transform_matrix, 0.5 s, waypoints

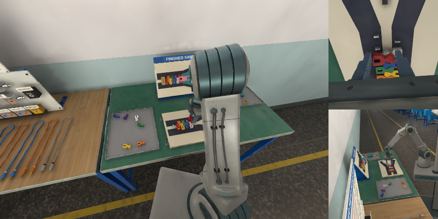R 482 84 69, -1 2 -100, -91 -41 1, 43. Base. Head 12 49. Camera 1 166 668, 65 14 -75, 21 -98 0
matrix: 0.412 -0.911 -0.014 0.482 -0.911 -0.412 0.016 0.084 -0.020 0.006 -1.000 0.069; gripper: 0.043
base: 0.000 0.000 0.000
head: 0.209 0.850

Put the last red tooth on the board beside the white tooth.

matrix: 0.399 -0.917 -0.004 0.486 -0.917 -0.399 0.007 0.075 -0.008 0.001 -1.000 0.062; gripper: 0.033
